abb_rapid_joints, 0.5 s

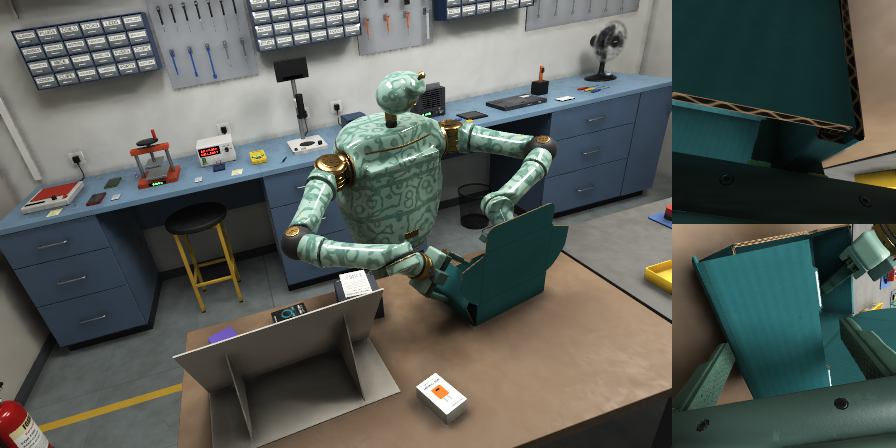R joints 76 49 -72 92 137 -71 50, 523 -132 107, 1 77 -64, 0 64 77, 100. L joints 94 31 -106 109 70 -84 114, 543 114 29, 55 0 -83, 2 100 1, 10. Torso joints 315. Base. Camera 1214 -732 785, -82 34 -47, 45 88 -14
T_ROB_R: MoveAbsJ [76.3,48.9,-72.1,92.0,137.1,-70.9,50.0], vmax, fine, tool0;
T_ROB_R: g_MoveTo 100.2;
T_ROB_L: MoveAbsJ [94.2,31.3,-106.3,109.1,69.8,-84.1,113.6], vmax, fine, tool0;
T_ROB_L: g_MoveTo 9.5;
Set_torso [314.6];
Set_base [0.0,0.0,0.0];

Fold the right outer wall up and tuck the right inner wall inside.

T_ROB_R: MoveAbsJ [67.4,48.8,-65.8,88.9,145.6,-67.7,37.3], vmax, fine, tool0;
T_ROB_R: g_MoveTo 61.3;
T_ROB_L: MoveAbsJ [94.2,31.1,-106.4,109.0,69.9,-84.4,113.7], vmax, fine, tool0;
T_ROB_L: g_MoveTo 8.2;
